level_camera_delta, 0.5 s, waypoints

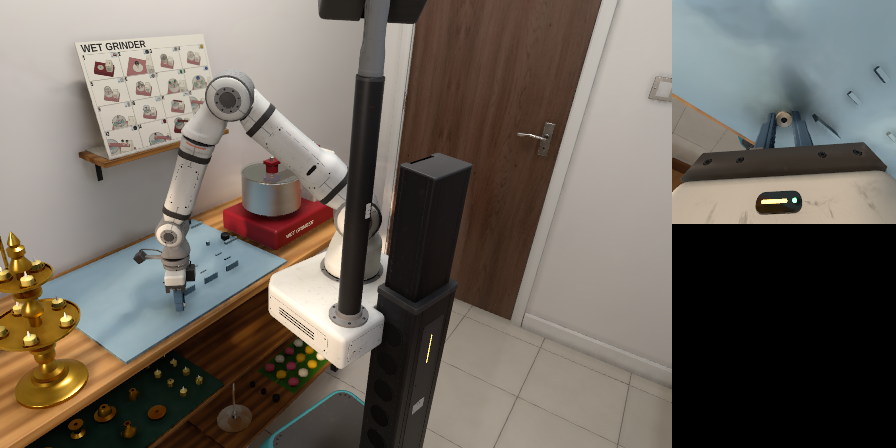R -368 809 1058, 0 100 0, -18 0 98, 22. Base. Camera 1611, 3 46 89, 100 -6 0

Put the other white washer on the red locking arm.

R512445522500500500478 B500500500
